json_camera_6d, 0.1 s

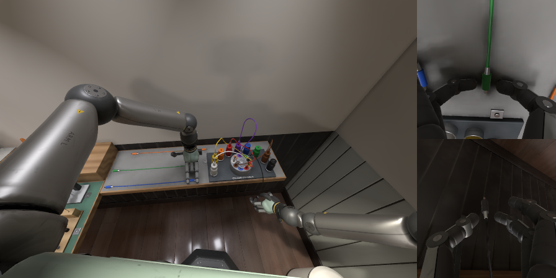R 295 342 826, -24 7 97, -82 52 -24, 23, tips 0 -21 145, 23 41 147, 0 20 146, -23 41 147. L -85 145 777, 0 69 72, -7 -72 69, 26, tips 0 23 129, 23 -103 129, 0 -21 130, -23 -102 130. Base. Camera 1513, 0 -69 -72
{"right": {"position": [0.295, 0.342, 0.826], "rotation": [0.524, 0.849, 0.069, -0.817, 0.524, -0.241], "gripper": 0.023, "thumb": [0.000, -0.021, 0.145], "index": [0.023, 0.041, 0.147], "middle": [0.000, 0.020, 0.146], "ring": [-0.023, 0.041, 0.147]}, "left": {"position": [-0.085, 0.145, 0.777], "rotation": [-0.998, 0.048, -0.050, -0.069, -0.723, 0.687], "gripper": 0.026, "thumb": [0.000, 0.023, 0.129], "index": [0.023, -0.103, 0.129], "middle": [0.000, -0.021, 0.130], "ring": [-0.023, -0.102, 0.130]}, "base": [0.000, 0.000, 0.000]}

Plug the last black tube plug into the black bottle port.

{"right": {"position": [0.297, 0.344, 0.828], "rotation": [0.522, 0.850, 0.067, -0.819, 0.522, -0.239], "gripper": 0.023, "thumb": [0.000, -0.021, 0.145], "index": [0.023, 0.041, 0.147], "middle": [0.000, 0.020, 0.146], "ring": [-0.023, 0.042, 0.147]}, "left": {"position": [-0.085, 0.146, 0.777], "rotation": [-0.998, 0.048, -0.050, -0.069, -0.723, 0.687], "gripper": 0.025, "thumb": [0.000, 0.022, 0.129], "index": [0.023, -0.103, 0.129], "middle": [0.000, -0.020, 0.131], "ring": [-0.023, -0.104, 0.127]}, "base": [0.000, 0.000, 0.000]}
